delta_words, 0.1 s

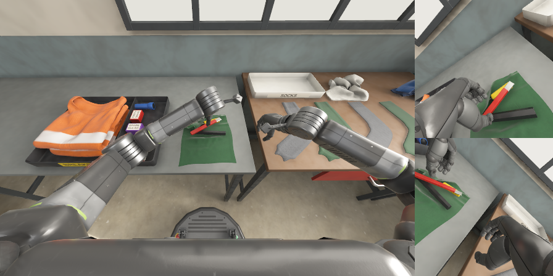R 238 478 357, -1 100 3, -16 -3 99, 36, tips 15 22 124, 21 72 125, 4 72 125, -12 73 121, -28 74 110. L -6 473 434, 0 100 0, 27 0 -96, 34, tips 15 -22 124, 21 -71 126, 4 -71 126, -12 -72 122, -28 -74 109. Base. Head 0 52. Camera 560, 0 82 57, 100 0 0

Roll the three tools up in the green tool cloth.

R right 4 away 4 tipnear 1 cw 1 open 1t500500500i500500500m500500500r500500500l500500500 L right 18 down 17 away 13 ccw 8 open 1t500500500i500500500m500501500r500500500l500500500
